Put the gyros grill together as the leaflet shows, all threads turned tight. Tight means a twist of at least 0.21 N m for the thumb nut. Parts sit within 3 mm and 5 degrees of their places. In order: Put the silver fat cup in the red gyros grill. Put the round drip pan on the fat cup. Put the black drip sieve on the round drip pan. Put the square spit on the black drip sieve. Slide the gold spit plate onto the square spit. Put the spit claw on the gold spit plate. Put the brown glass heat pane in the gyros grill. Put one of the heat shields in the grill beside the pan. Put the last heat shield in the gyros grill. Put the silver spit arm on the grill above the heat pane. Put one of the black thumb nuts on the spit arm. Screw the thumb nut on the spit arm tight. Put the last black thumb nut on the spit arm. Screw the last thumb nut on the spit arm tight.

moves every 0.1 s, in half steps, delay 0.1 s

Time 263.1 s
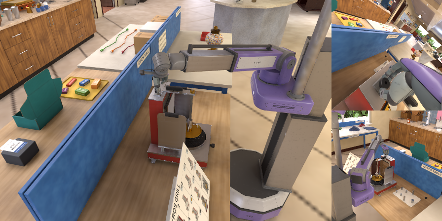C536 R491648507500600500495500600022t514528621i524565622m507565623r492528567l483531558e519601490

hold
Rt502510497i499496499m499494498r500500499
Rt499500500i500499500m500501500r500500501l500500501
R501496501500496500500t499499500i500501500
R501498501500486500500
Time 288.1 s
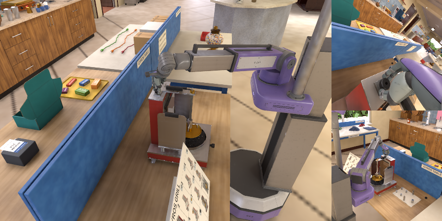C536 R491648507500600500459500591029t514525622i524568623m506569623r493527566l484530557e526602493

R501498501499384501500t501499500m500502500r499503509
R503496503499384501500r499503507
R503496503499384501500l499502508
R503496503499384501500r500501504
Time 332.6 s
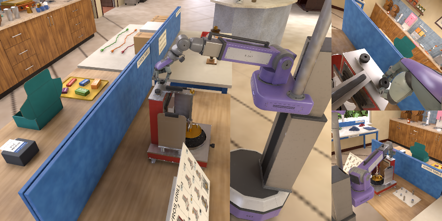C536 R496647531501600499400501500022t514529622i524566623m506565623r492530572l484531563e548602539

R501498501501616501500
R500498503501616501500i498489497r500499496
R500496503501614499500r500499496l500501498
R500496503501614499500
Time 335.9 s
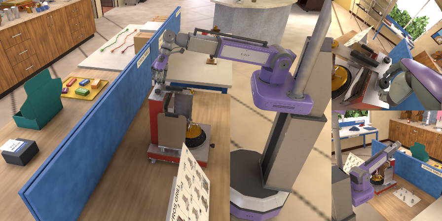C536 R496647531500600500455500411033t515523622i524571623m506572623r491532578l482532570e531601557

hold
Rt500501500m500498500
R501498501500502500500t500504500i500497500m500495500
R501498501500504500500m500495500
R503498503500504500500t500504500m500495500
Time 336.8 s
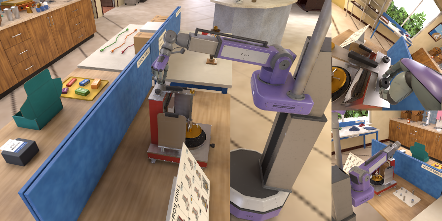C536 R496647531501600500447501415025t515528622i524568623m506568623r491532578l482532570e532602556

R504498501500610500500t502515495i499493499m500490498r500499496l501499496
R503498500501614501500t503520493i499490498m499488496l502499496
R503498500501614501500r500499496l502499496
R503498500501612501500t503520493i499490498m499487495r500499496l502500496
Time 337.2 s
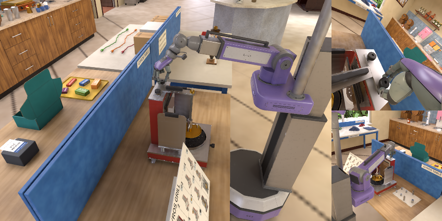C536 R496648531502600500404501472022t515529621i524568623m506566623r491531575l483531567e545602547

R501496501501614501500m500488496r500499496l501499496
R501496501501614501500r500499496l501499496
R501496501501614501500r500499496l500499496
R501498501501614501500
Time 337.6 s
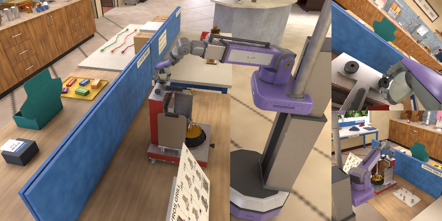C536 R497648531501600499412501547022t515529622i524567623m506565623r492530571l484530562e547602530

R499498501503614500500r500499496l500500498
R499496501501614499500i498492498r500499496l501501498
R500496503501614499500
R499496504501608499500m500490496r500500496l500501498
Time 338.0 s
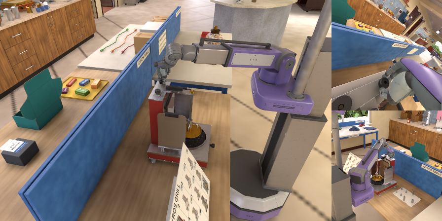C536 R497648530499600499470501595022t514529622i524566623m506565623r492528568l484531558e535602515

R499496504501572499500
R499496504501532499500
R501496504r500500497
hold
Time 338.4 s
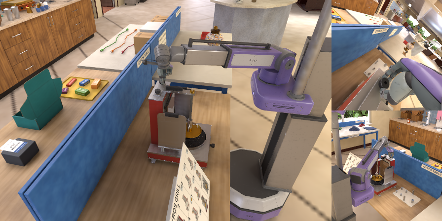C536 R496648530499600500511500599022t513528622i524566622m506565623r492529565l483531556e521601511

hold
Rt503511497i499496499m500495498r500500499
R501498504500498500500t499500500i500499500m500501500r500500501
R501498504500496500500t500499500i500501500
R500498503500486500500m500501500
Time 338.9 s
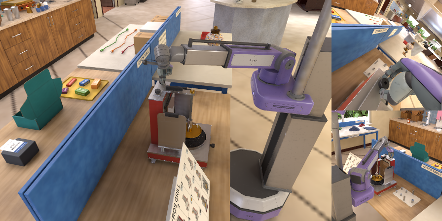C536 R496648531499600500510500599024t513526622i524566623m506565623r492528565l483531556e521601511

R501498501500452500500t500501500i500502500m500501500
R501498501500414500500t500500499i500502500m500502500
R504498501500390500500t500498499i500504500m500504500
R504498501500384500500t500497499i500502500
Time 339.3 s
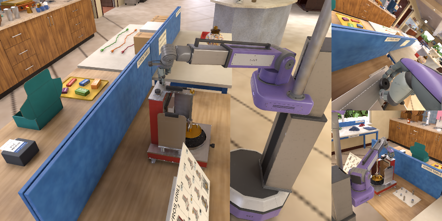C536 R496648531500600500471501596028t513525622i524568623m506567623r492528565l483531556e529601513

R504498501500384503500
R503498503500386503500t501499500m500502500r500500503l500500502
R503498503499384501500t502500501i500501501m500502500l500500508
R503496503499384501500r499502509l500500506
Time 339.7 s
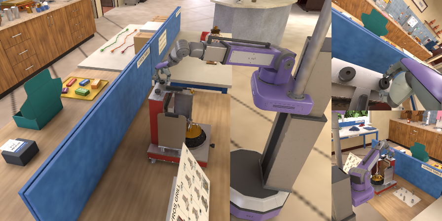C536 R496648531501600500412501547033t513522621i524570623m506571623r492528567l483531557e545602525

R503496503499384501500i500501500l499501509
R500496503499386501500t501501500r500501505l500500504
R500498503499386501500r500501503
R500498503496384501500r500501503l500501502
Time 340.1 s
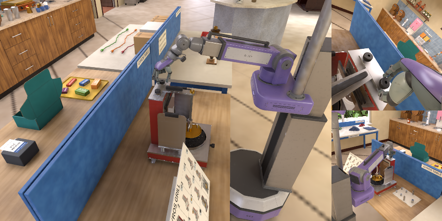C536 R496648530501600501404501471034t515523622i524571623m506572623r492530575l482531566e547602542

R503496503497384500500l500501505
R500496503497390500500
R500496503497426500500
hold
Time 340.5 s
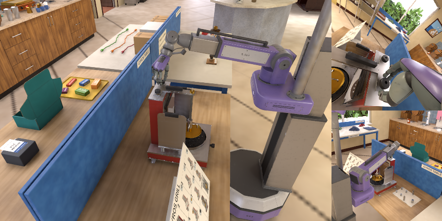C536 R496648531500600501450501414033t515523622i524571623m506572623r491531578l482532569e534602555

hold
hold
Rt500503500i500498500m500496500
R501498501500502500500t500505500i500496500m500494500
R501498501500504500500
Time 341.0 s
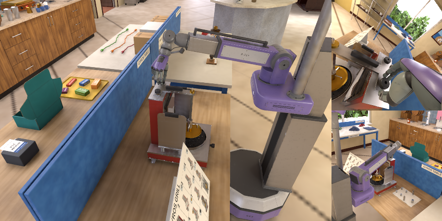C536 R496647531500600500455500411032t515524622i524571623m506571623r491531578l482532570e530602557

R504498501500504500500t500504500i500496500m500494500
R503498503500508500500t500499500m500499499
R503498503500516500500t501507498m500495498r500500498
R503498503500550500500t502515495i499494498m500491496r500499496l501500497
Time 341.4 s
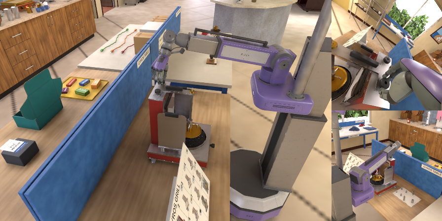C536 R496647531500600500452500412025t515527622i524568623m506567624r491531578l482532570e531602557

R503498503500586500500t503521493i498491498m500488496l501499496
R504498501500610500500i498490498r500499496l502499496
R504498501501614501500m499488496r500499496l501499496
R503498500500614503500r500499496l501500496
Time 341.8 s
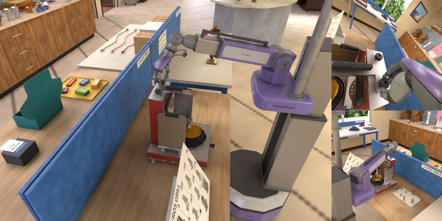C536 R496648531502600500416501446022t515529621i524567623m506566623r492530575l483531566e542602550

R503498500501612501500r500499496l501499496
R501498501501614501500t502519493r500499496l501500496
R501498501501614501500r500499496l501500496
R501498501501614501500
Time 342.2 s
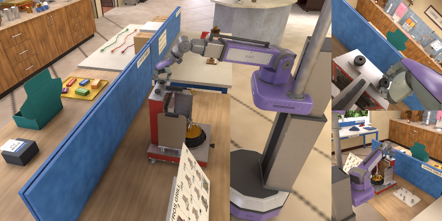C536 R496648530501600499402501520022t515529622i523567623m505566623r492529571l484530561e548602534

R500498503501614499500r500499496l500500498
R500498503501614499500
R500498503501614499500m500490496r500500496l500500499
R501498504501614499500
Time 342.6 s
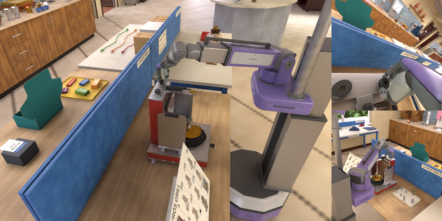C536 R496648530500600499444501583022t515529622i523566623m505565623r492528567l484530558e539602518

R501498504501608499500
R501496504501572499500
Rm500491497r500500497
R503496503500506497500
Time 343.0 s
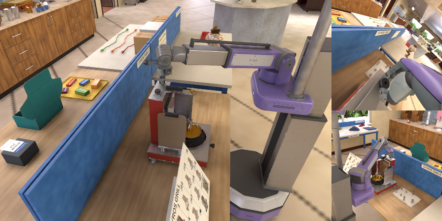C536 R496648530499600500508500600022t514528622i523566623m506565623r492528566l483531557e522601511

hold
hold
R503498503t501511497i500496499m500495498r500500499
R503498503500498500500t501500500i500501500m500500499r500500501l500500501
R503498503500496500500t500499500m500501500r500500501l500500501
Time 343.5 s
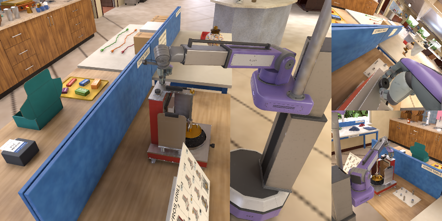C536 R496648530500600500511500599022t514528622i523566623m506565623r492528565l483531556e521601511

R503498503500486500500m500501500r499500500l501500500
R501498501500452500500t500500499i500501500m500501500r500500499l500500499
R501498501500414500500i500502500m500502500
R503498503500390500500t500497500i500504500m500504500
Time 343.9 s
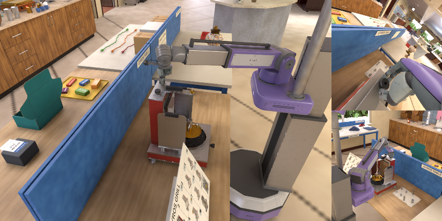C536 R496648531500600500498500600026t514525622i523567623m506566623r492528566l484531556e525601511

R504498501500384500500t499496500l500500501
R504498501500384500500
R503498503499386501500t500499500m500502500r500500503l500500504
R503498503499384501500t501501500i500501500r499501505l500500509
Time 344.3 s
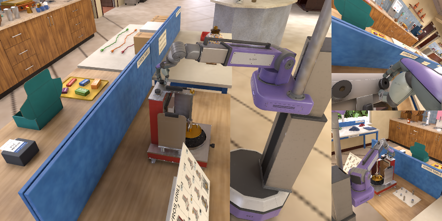C536 R496648530501600500430501571033t514522622i523571623m506570623r492528565l483531556e542602521

R503496503497384503500l500500506
R501496501497384503500m501501500r499503507l499501509
R500496503497384503500r500502505
R500498503499384501500r500502506
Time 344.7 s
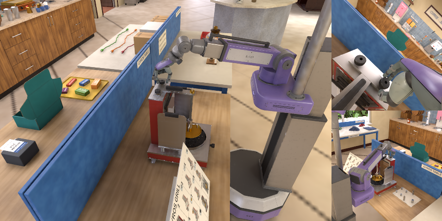C536 R496648530502600500400502500034t515523622i523571623m506571623r491529572l482530563e548602538

R501498504499384501500r500501503l501501503
R500496503499384501500r500500502l501501502
R500496503497390500500r500500501l500501502
R500496503497426500500l500501502
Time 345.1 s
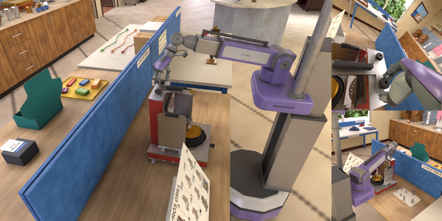C536 R496648531500600501429501429034t515523622i523572623m507572623r491531577l482532569e538602553

hold
R504498501
hold
hold
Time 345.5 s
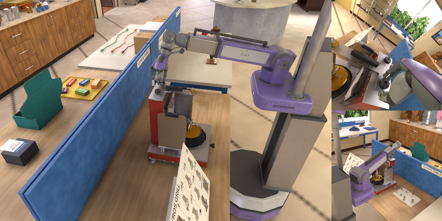C536 R496648531500600500455500411034t515523622i523572623m507572623r491531578l482532570e530602557

Rt500503500i500497500m500496500
R501498501500502500500t500504500i500496500m500495500
R503498503500504500500t500504500i500496500m500495500
R503498503500504500500t500504500i500496500m500495500
R503498503500508500500t500503500i500495500m500499500
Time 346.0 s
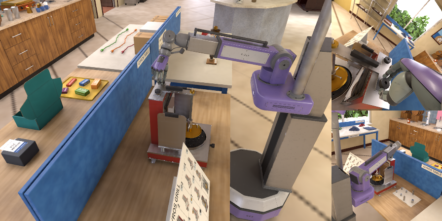C536 R496648531500600500454501411027t515526622i523568623m507568623r491531578l482532570e530602557

R501498501500516500500t500504500i500501500
R503498503500550500500t501506498i500497499m499495498r500500499
R503498503500586500500t502514495i499493498m499491496r500499496l501499497
R504498501499608501500t503520492i498488497m499488495l501499496
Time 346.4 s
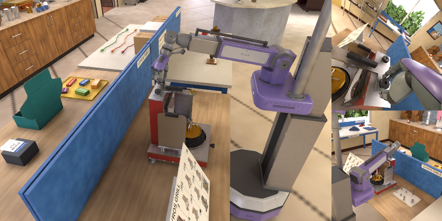C536 R496648531501600501441501419025t514528622i524568623m506568623r491531578l482532570e534602555

R503498500500614503500t503519493i498488497m500489496r500499496l502499496
R503496500501614501500r500499496l502499496
R503496500501614501500r500499496l501500496
R503496500501614501500r500499496l501499496
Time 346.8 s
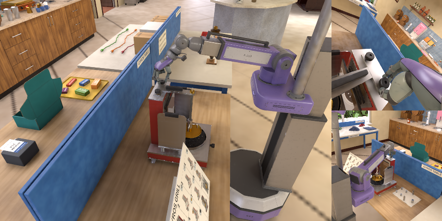C536 R496648531501600500402501481022t514529621i524567623m506566622r492530574l483531565e547602543

R501496501501614501500r500499496l501499496
R501496501501614501500r500499496l501500496
R501496501501614501500
R501496501501614501500r500499496
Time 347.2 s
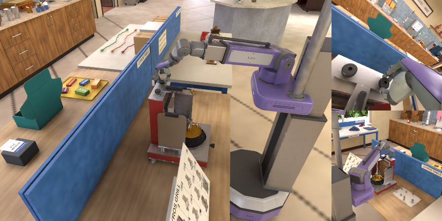C536 R496648531500600499417501555022t514529621i524567623m506565622r492529570l484530560e545602525

R500496503501614499500m499491497r500500496l500500498
R500496503501616499500
R500496503501608499500
R500496503501572499500t504520493m500492497r500500497
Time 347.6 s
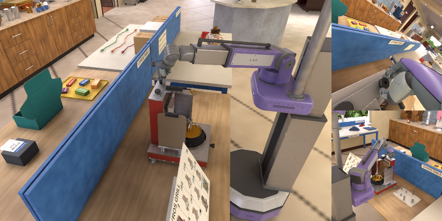C536 R496648530499600499479501598022t514528621i524566622m506564622r492529566l484531557e530602513

hold
hold
hold
Rt502510497i499495499m500496499r500500499
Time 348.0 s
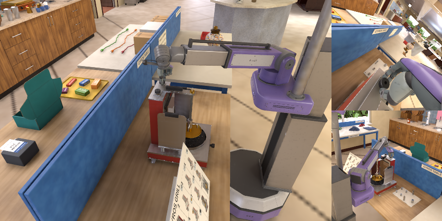C536 R496648530499600500511500599022t514528621i523566622m506565622r492528565l484530556e521602511

Rt499500500i500499500m499500500r500500501
R500496503500496500500t500499500i500501500m500501500r500500501
R501498501500486500500i500501500r499500500
R501498501500452500500t501500500i500502500m500501500r500500499
R503498503500414500500i500502500m500502500
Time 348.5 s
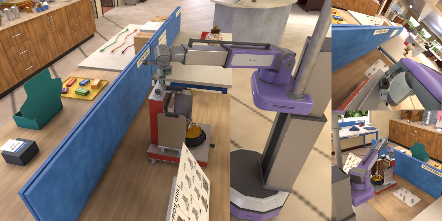C536 R496648531500600500507500600026t513525622i523567623m505566623r492528566l484530556e522601511

R504498501500390500500t500498500i500503500m500503500
R504498501500386500500i500501500
R504498501499386501500t499498499
R503498503499386501500t500499500i500501500m500503500r499501505l499500502
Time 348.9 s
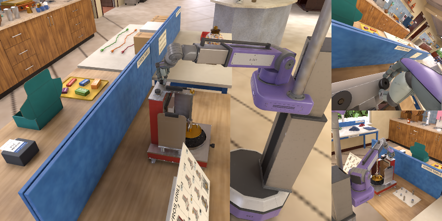C536 R496648530501600500444501583030t514524622i524570623m505569623r492528566l484530556e538602517

R503498503499384501500t501500500m501502500r499501506l499500508
R503496503500384503500i500502500m501502500l499500507
R503496503497386503500r500502508l499502510
R501496501497386503500r500501503l500502508
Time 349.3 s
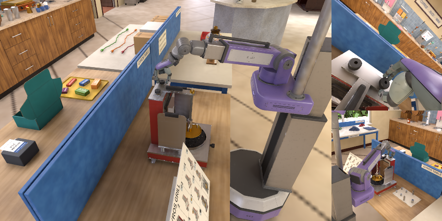C536 R496648530502600501402501519033t514523622i524571623m506571623r491529571l483530562e548602534

R500498503497384500500r500501503
R500498503497384500500r500501502
R500496503497384500500l500501502
R500496503497390500500
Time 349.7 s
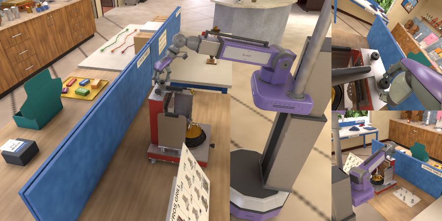C536 R496648530501600501417502444033t515523622i524571623m506571623r492531577l482532569e542602550

R500496503497426500500
hold
hold
hold
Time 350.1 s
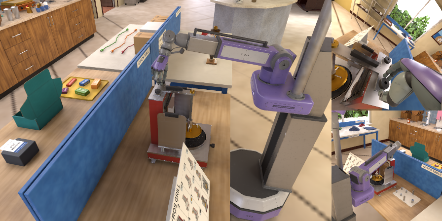C536 R496648530500600501455500411033t515523622i524571623m506571623r492531578l482532570e530602557

Rt500503500i500499500m500497500
R503498503500502500500t500504500i500498500m500495500
R503498503500504500500t500504500
R504498501500504500500t500504500i500497500m500495500
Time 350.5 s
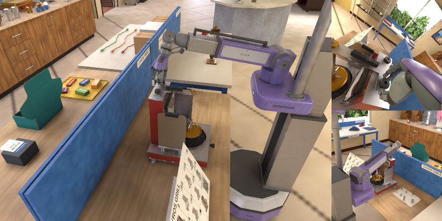C536 R496648531500600500455500411028t515526622i523570623m506568623r492531578l482532570e530602557

R503498500500508500500t500504500m500501500
R501498501500518500500t500499500i500498500
R503498503500550500500i500497500m500501499
R503500503500586500500t501501500i500502501m500499500
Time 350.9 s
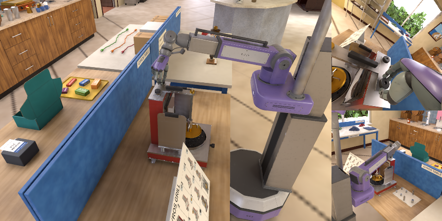C536 R496648531501600500446501416027t514527622i524568623m506569623r492531578l482532570e532602556

R504498501500608500500t501510498i500498500m500494499r500499498l501500499
R503498500500614503500t502517495i499494498m499491497r500499496l501499496
R503496500500614503500t502521493i499490498m499488496
R503496500501614501500i499491498r500499496l502499496
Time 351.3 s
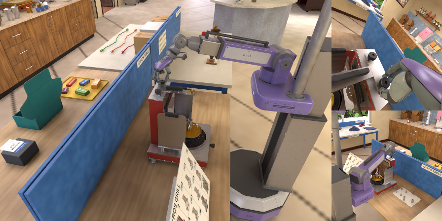C536 R496648531501600499404501472023t514529622i524568623m506567623r492531576l482532568e545602547

R501496501501614501500t503520493i499491498m500488496r500499496l502500496
R500496503501614501500r500499496
R500496503501614501500r500499496l501499496
R500496503503614500500r500499496l500499496
